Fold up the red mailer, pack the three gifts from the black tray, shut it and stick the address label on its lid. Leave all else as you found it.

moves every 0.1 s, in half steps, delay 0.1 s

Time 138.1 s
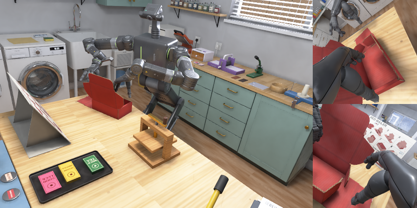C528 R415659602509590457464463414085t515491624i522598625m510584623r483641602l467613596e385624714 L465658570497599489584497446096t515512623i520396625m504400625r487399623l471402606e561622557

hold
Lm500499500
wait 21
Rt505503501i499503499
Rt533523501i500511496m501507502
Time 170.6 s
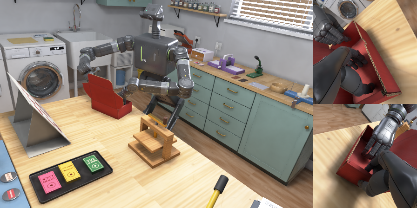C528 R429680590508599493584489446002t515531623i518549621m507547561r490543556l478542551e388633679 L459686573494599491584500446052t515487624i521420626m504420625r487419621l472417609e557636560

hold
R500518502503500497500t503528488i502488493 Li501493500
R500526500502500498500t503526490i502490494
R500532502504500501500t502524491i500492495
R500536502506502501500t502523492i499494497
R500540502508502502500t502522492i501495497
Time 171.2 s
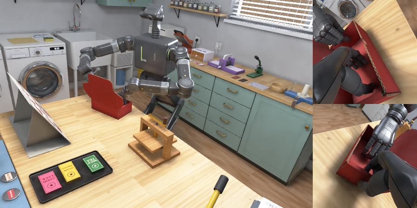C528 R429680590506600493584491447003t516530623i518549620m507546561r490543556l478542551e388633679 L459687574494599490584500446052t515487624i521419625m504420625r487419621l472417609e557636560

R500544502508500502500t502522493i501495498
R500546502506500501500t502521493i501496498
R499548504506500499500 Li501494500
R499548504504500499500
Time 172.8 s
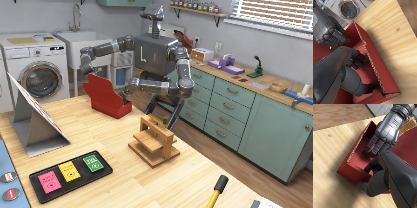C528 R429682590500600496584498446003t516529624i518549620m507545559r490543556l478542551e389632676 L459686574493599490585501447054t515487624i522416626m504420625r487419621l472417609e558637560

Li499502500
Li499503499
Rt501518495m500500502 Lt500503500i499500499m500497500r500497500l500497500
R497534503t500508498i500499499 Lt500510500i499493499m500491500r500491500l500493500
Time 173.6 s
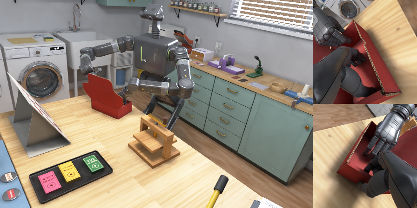C528 R429682590501600498584498446006t515526624i518549620m507545558r490543556l478542551e389632676 L459687573493599490585501447077t515500624i521408625m504409625r487408622l473409609e558637560

R498488502t500497500i499507502m500499502r500499501l500499501 L505460503498502491500t500503500
R500478502t500492500i498517503m499498507r500500503 L507424506t500501500
R502466502i498518504m499498511r500498506l501498505 L508392502t500496500
R504448501i498515503m499499508r500499503l501499504 L517374498500494500500t500495500
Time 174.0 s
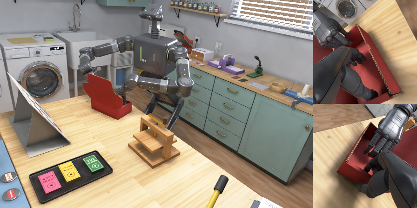C528 R428680590503600498584497446013t515523624i517558622m507544561r490542557l478541552e388632676 L459680573497599490584497446083t515505624i521407625m504408625r487407621l472406607e557633559

R502434500i499508501m500500506r500497504 L532374493500486500500t500495500e525436487
R502434502i499504500m500500505r500498503l500500502 L554384485502474500500
R501444504r500499503 L574394482502466502500
R495458515500512500500r500500502l500500502 L589404477502460502500
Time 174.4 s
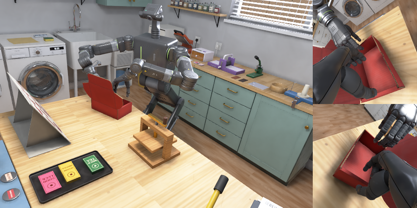C528 R428669590503600498584496446025t515518624i515573625m506543572r490540563l478540556e387627676 L465656572497599489588498453077t515499624i521407625m504408625r487407621l472406607e562621556

R485464530500524500500i500501501m500501501r500500502 L598410475502458502500
R479476540500534500500t500501501r500500502l501500502e482478562 L605424472503454503500
R476482544500536500500r500501501 L611436471503450503500
R476490544500538498500 L618454469503446503500
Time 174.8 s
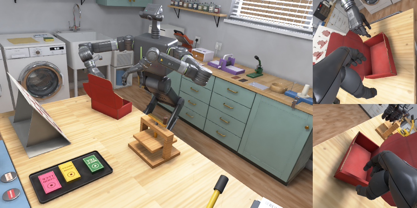C528 R426661594502600497576496435026t515518624i515575626m506544574r490539566l478539558e385624683 L483638567498599490598500480077t515499624i521407625m504408625r487407621l472406607e581613559

R476492542500538498500l500500501 L622464466502442502500
R476494542500538500500 L625472464503442503500
R474494541500538500500 L625474464503442503500
R474494541500538500500 L626474467503442503500
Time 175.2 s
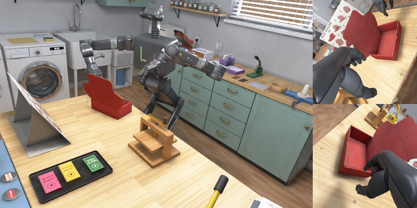C528 R421660602502600497557496418026t515519625i515575626m506544574r490540566l479539559e383621696 L507630561498600491598503518077t515499624i521407625m504408625r487407621l472406607e604609571

R476494542500538500500 L626474467502444502500
R476494542498538500500 L624474466502444502500
R474494543498538500500 L624474466503442503500e566496588
R474494541500536500500 L624474466503442503500
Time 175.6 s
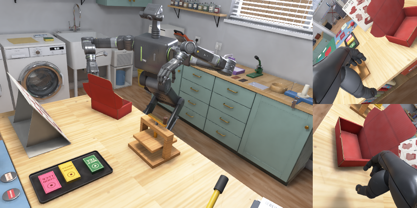C528 R416659610501600496534496406026t515519625i515575626m506544574r490540566l479539560e383618708 L532625554499600492584505554077t515499624i521407625m504408625r487407621l472406607e623607589

R474496541500536500500 L625474464503442503500
R477496540500538500500 L625474464502442500500
R474496541500538500500 L625474462502442500500
R475494539500538500500 L618476467502446502500e519504551
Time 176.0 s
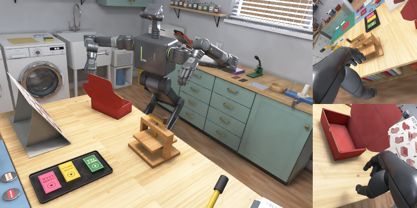C528 R411658618500600495509495401026t515519625i515575626m506544574r490540566l479539560e385616719 L556620548499600494556506582077t515499624i521407625m504408625r487407621l472406607e632607606

R475494539500536500500 L609478469502450502500
R478494536500534500500 L592480473502458502500
R479496530500528500500 L573484477502466500500
R485498519500518498500 L542490485500478500500
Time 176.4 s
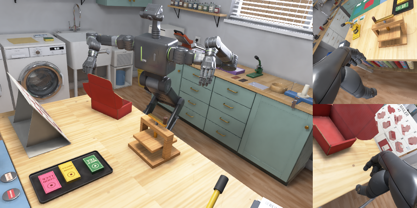C528 R407656626499600494484494401026t515519625i515575626m506544574r490540566l479539560e387614728 L578616542499600495525505597077t515499624i521407625m504408625r487407621l472406607e635607615

R492500508502508498500 L518496492500490498500
R496502501502502500500
R498502498
hold
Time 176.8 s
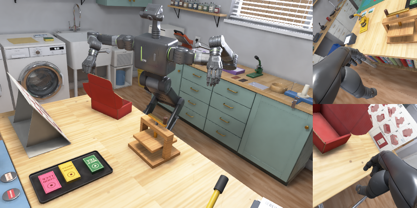C528 R405656629499600495476495403026t515519625i515575626m506544574r490540566l479539560e388613730 L584615541499600495516505599077t515499624i521407625m504408625r487407621l472406607e636606616

hold
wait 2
L495500497
L493500496
hold
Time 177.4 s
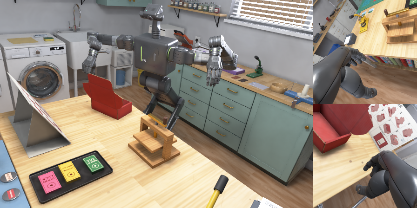C528 R405656629498600495476495403026t515519625i515575626m506544574r490540566l479539560e388613730 L584615541499600495516505599077t515499624i521407625m504408625r487407621l472406607e636606616

hold
hold
hold
Le502488509
Le504472519
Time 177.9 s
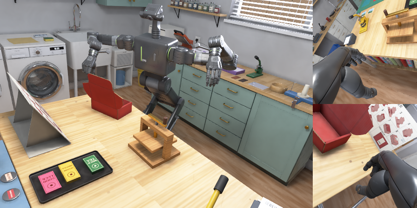C528 R405656629498600495476495403026t515519625i515575626m506544574r490540566l479539560e388613730 L584615540499600495516505599077t515499624i521407625m504408625r487407621l472406607e636606616

Le504458528
Le503448533
Le500444535
Le497442534
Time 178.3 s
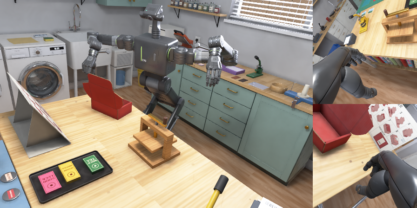C528 R405656628498600495476495403026t515519625i515575626m506544574r490540566l479539560e388613730 L584615540500600495516505599077t515499624i521407625m504408625r487407621l472406607e636599620

Le495440534
Le490436535
Le486432536
R498500500 Le480430533
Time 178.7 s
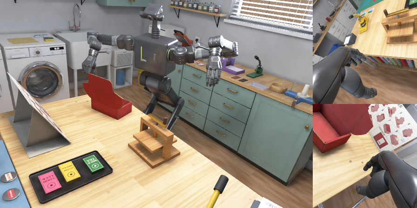C528 R405656628498600495476495403026t515519625i515575626m506544574r490540566l479539560e388613730 L584615540500600495516505599077t515499624i521407625m504408625r487407621l472406607e635587626

Le479438528
hold
hold
hold
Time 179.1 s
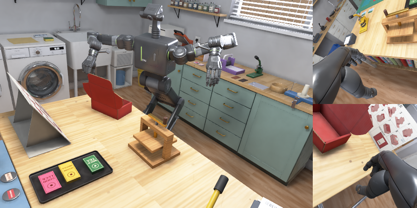C528 R405656629498600495476495403026t515519625i515575626m506544574r490540566l479539560e388613730 L583615540500600495516505599077t515499624i521407625m504408625r487407621l472406607e631576631

hold
hold
hold
B499501498
B498504493
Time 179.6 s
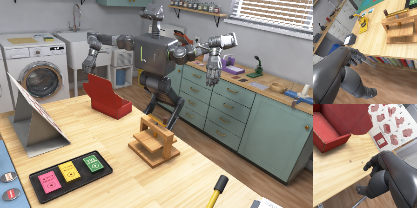C528 R405656629498600495476495403026t515519625i515575626m506544574r490540566l479539560e388613730 L584615540499600495516505599077t515499624i521407625m504408625r487407621l472406607e631576631

B497507487
B495510481
B493514474
B492518468
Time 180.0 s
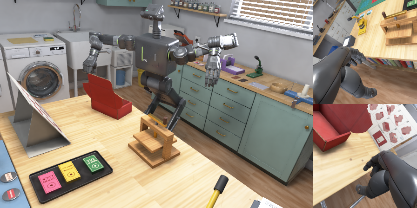C528 R406656632498600495473495404026t515519625i515575626m506544574r490540566l479539560e393613734 L581615538499600495519505598077t515499624i521407625m504408625r487407621l472406607e633576627

B490521462
B489523456
B488526450
B487530445
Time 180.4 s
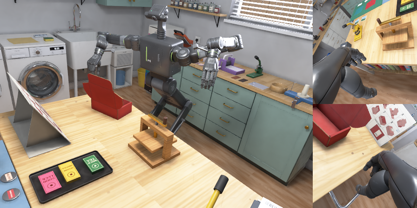C528 R411656643498600495462495407026t515519625i515575626m506544574r490540566l479539560e409613745 L575615530499600495530505595077t515499624i521407625m504408625r487407621l472406607e636576613

B485533440
B485534437
B484536433
B483539428
